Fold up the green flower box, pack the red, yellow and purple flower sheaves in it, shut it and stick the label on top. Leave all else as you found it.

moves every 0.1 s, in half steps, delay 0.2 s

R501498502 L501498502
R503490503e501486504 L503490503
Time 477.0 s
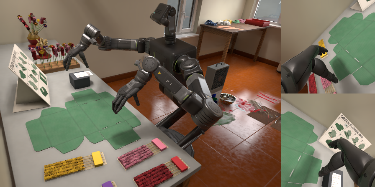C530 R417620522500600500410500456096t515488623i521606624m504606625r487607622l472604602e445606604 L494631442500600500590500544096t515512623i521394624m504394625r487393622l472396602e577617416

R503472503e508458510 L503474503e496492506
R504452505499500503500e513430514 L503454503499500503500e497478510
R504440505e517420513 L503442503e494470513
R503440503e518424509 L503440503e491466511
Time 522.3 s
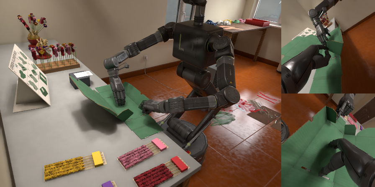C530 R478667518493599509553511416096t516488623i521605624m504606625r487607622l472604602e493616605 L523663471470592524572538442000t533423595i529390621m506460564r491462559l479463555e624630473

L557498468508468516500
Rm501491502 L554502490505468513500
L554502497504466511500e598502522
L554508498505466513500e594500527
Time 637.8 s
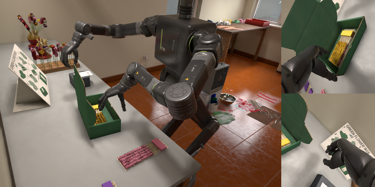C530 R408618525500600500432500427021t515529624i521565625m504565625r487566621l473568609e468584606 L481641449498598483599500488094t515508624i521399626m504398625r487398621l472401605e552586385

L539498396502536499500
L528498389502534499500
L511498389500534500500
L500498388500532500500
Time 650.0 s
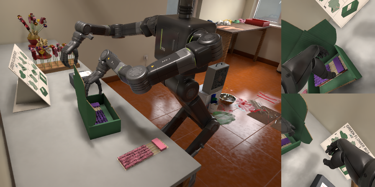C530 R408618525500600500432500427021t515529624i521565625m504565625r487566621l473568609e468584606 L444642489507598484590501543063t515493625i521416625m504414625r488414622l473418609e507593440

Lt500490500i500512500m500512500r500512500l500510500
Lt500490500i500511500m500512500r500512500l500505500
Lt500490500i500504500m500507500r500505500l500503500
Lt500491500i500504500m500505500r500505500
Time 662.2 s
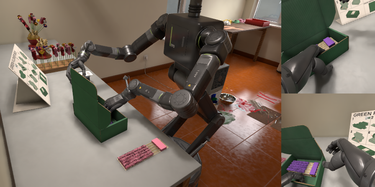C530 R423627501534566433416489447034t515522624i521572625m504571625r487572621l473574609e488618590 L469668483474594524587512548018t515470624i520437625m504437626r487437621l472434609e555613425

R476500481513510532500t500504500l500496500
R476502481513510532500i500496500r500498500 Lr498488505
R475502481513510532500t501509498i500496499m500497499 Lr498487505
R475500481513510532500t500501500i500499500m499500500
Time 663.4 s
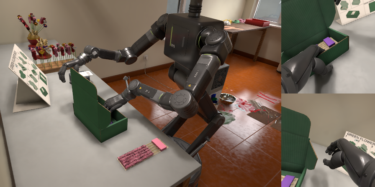C530 R412628491485584448421458455022t515529624i521566625m504566625r487566621l473568609e489620582 L468668483474594524587512548018t515470624i521437625m504437625r488438621l472434609e555613425

R526500483503510497500
R532502483505514496500
R543504483504518494500 Lr497483505
R550506485504518494500 Lr497482505
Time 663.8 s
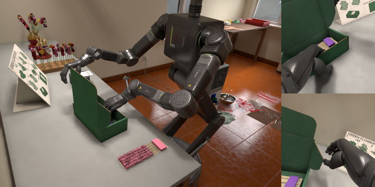C530 R417628488484585450419460458022t515529624i521566625m504566625r487566621l473568609e492624579 L468668483474594523587512548018t515470624i521437625m504437625r487437621l472434609e555613425

R548508479503512497500
R536504475501504497500t500495500i500503500m500503500r500503500l500503500 L505526502i501505498r498482505
R516502480497492491500t500488500i500509500m500509500r500509500l500509500
R498500488494480481500t501484500i500511500m500511500r500511500l500511500
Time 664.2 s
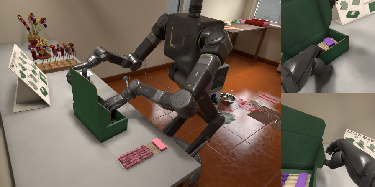C530 R426629485481587454414463466022t515529624i521566625m504566625r487566621l473568609e498628574 L469668483474594523587513548018t515470624i521436626m504437625r487437621l472434609e555613425

R488498496489474474500t501484500 Lr497482505
R486494496487472475500t502488500
R486496496487472475500t503492500 Lr497481505
R486496496489472474500t503496500 Li499506499
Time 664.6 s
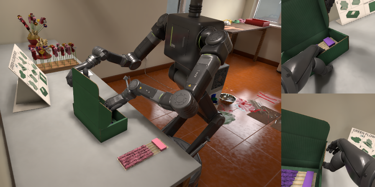C530 R427629483498585448415472456048t513514624i521576625m504577625r487577622l473579610e492624576 L469668483474594523587512548018t515470624i522436625m504437625r488437621l472434609e555613425

R486496496489474474500t503499500
R487496494489474474500t502502500
R487496492487474475500t502503501 Lr497481505
R487496492487472475500t502504501
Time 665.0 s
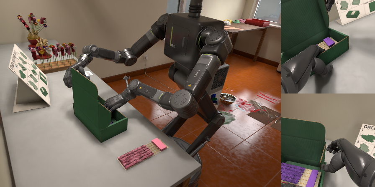C530 R425628482522579443420481443053t515509624i521577625m504577625r487577621l473580610e486618575 L469668483474594523587512548018t515470624i521436626m504437625r488437621l472434609e555613425

R487498494489474474500t502505501 Li500507498
R489496493490476476500t502505500 Lr497480505
R494498494492484484500t501505500
Rt501504500
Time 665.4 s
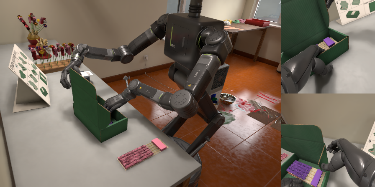C530 R424627481546569444430489430049t516513625i521577625m504577625r487577621l473580610e480610567 L469668483474594523587512548018t515470624i521436626m504437625r488437621l472434609e555613425

hold
Rt501503500
hold
Rt500502499 Lr497479505
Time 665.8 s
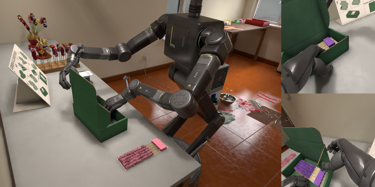C530 R424626480552565444433491426046t516517625i521577625m504577625r487577621l473580610e479608565 L469668483474594523587512548018t515470624i521436625m504437625r488437621l472434609e555613425

hold
R497502499
R496502499
hold
hold
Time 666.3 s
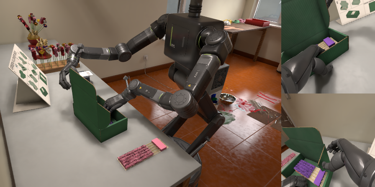C530 R424626480552565444433491427044t515518624i521577625m504577625r487577621l473580610e479608565 L469668483474594523587512548018t515470624i521436625m504437625r488437621l472434609e555613425

Rt500500501
Lr497478505
R502502495t501499501
R511502490 Li500507498
R520502485t501501500r500497500l500497500
R521500480t501510499i500496500m500498500
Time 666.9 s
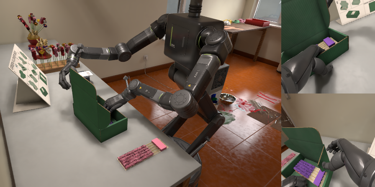C530 R424626480552565444433491427045t515517625i521577625m504577625r487577621l473580610e479609565 L469668483474594523587512548018t515470624i521436625m504437625r488437621l472434609e555613425

R520500478t502521496i500491499m500495499r500495500l500495500 Li500508498
R520502478t504534489i500483497m500490498r500496500l500496500
R518502477t506541482i500477494m500488497 Lr497477505
R516500478t505529486
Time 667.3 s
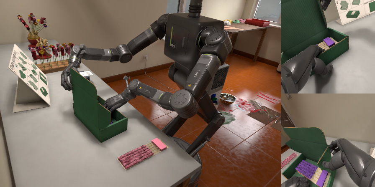C530 R428627477551565444433491427031t514528623i521574625m504574625r487573622l473576610e481611565 L469668483474594523587512548018t515470624i521436626m504437625r488437621l472434609e555613425

R516500478t503521490i499477492m500489497r500496500l500496500
R513500481t502514494i499479493m500491498r500492500l500492500
R511500482t502515493i500478493m500491498r500492500l500492500
R507498485t504518491m500491497r500493500l500493500
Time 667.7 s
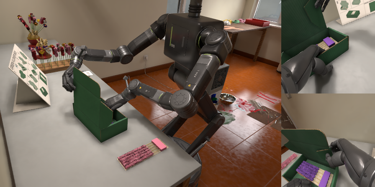C530 R429627474551565444432491427000t515548617i520563623m504564623r487570622l473572610e482612564 L468668483474594523587512548018t515470624i521436626m504437625r487437621l472434609e555613425

R508498487t503518492r500495500l500495500 Li500509497r497478504
Rt502515494i498486495m501493498
Rt501508497i499492498m500496499r500499500l500499500
Rt500501499i500499500m500499500r500501500l500502500 Li500511497
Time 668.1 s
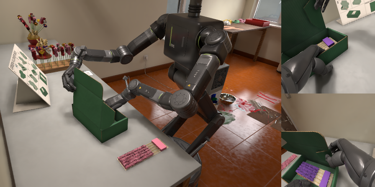C530 R429627473551565444432491427000t515546619i522561624m504562623r487562622l473563610e482611563 L468668483474594523587513548019t515470624i521435626m504437625r487435622l472434609e555613425

Rt501499499i501500499m500501499r500502499l500504500 Lr497480504
Rt501499499i501501499m500502499r500502499l500504500 Li500512496
Rt501499500i500501500r500503500l500504500 Lr497481505
Rt501500500m500501500 Li500513496
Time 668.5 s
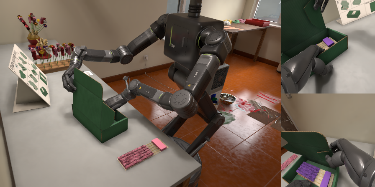C530 R430627472551565444432491427005t514543619i522563624m504564623r487564621l473566610e482611563 L468668483474594523587513548019t515470624i521434626m504437626r487434621l472434609e555613425

R502500499t501494501i500503500m500504500r500506500l500505500 Lr497482505
Rt501486503i500506500m500506501l500506500
R499502504t502482504i500507501m500508502r500505500 Li500514496r497482504
R496500512t502481504i499508501r500504500l500504500 Lr497483504
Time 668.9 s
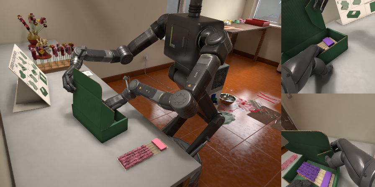C530 R430626472551565444433491427016t515537620i522568624m504568623r487569621l473571610e482611563 L468668483473594523587513548019t515470624i521435626m504437626r488435622l472434609e555613425

R490500520t501483503i499508501m500504501r500503500l500503500
R483500525t501486501i498506500m500501500 Li499515496
R475502532t500491501i499500500m500499500
R467500539t499503500i500498500m500499500 Li499515495r497483505
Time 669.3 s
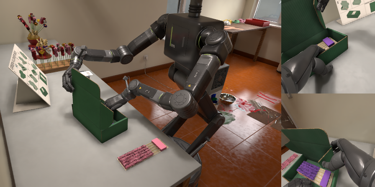C530 R429627475552565444433491427047t516515625i521578625m504575625r487573622l473575610e482611564 L468668482473594523587513548019t515470624i522435626m504437626r488435622l472434609e555613425

R460498545t499508500i501495500 Li499515495r497484505
R457498548t500517498i500494499m500497499r501498500l500497500
R464500542t502531492i500485497m501491498r501501500l499500500 Li499515495
R479498524t499500500i500499500m501500500
